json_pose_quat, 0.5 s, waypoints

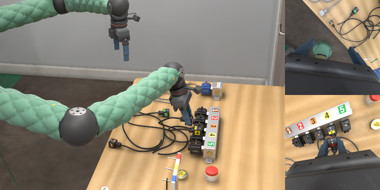R 892 -456 120, 24 -19 -95, -63 -77 0, 27. L 746 -112 293, 0 0 -100, 0 -100 0, 110. Camera 205 -1808 1148, 30 80 -52, 93 -37 -4
{"right": {"position": [0.892, -0.456, 0.120], "rotation": [0.049, 0.931, -0.332, 0.145], "gripper": 0.027}, "left": {"position": [0.746, -0.112, 0.293], "rotation": [0.001, -1.000, 0.000, 0.001], "gripper": 0.110}}

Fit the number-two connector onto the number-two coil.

{"right": {"position": [0.974, -0.387, 0.116], "rotation": [0.051, 0.944, -0.283, 0.159], "gripper": 0.000}, "left": {"position": [0.745, -0.113, 0.294], "rotation": [0.001, -1.000, -0.001, 0.001]}}
